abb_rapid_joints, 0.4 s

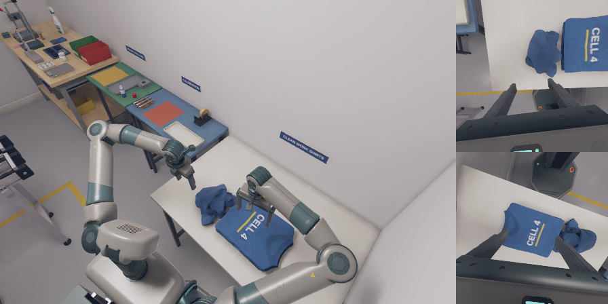R joints 117 42 -91 116 -64 96 -104, 489 -186 317, 0 0 -100, 0 100 0, 128. L joints 120 43 -97 125 -71 87 -104, 484 181 283, 11 -1 -99, -8 -100 0, 86. Torso joints 658. Base. Camera 0 -368 1276, 57 36 -74, 54 -84 0
T_ROB_R: MoveAbsJ [116.8,42.0,-90.7,116.5,-64.4,96.4,-104.2], vmax, fine, tool0;
T_ROB_R: g_MoveTo 128.0;
T_ROB_L: MoveAbsJ [119.8,43.2,-97.5,125.0,-71.3,87.1,-104.2], vmax, fine, tool0;
T_ROB_L: g_MoveTo 85.6;
Set_torso [658.2];
Set_base [0.0,0.0,0.0];

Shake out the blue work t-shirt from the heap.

T_ROB_R: MoveAbsJ [116.9,42.0,-90.7,116.5,-64.4,96.4,-104.1], vmax, fine, tool0;
T_ROB_L: MoveAbsJ [113.8,35.1,-99.7,128.5,-86.0,79.4,-96.9], vmax, fine, tool0;
T_ROB_L: g_MoveTo 76.6;
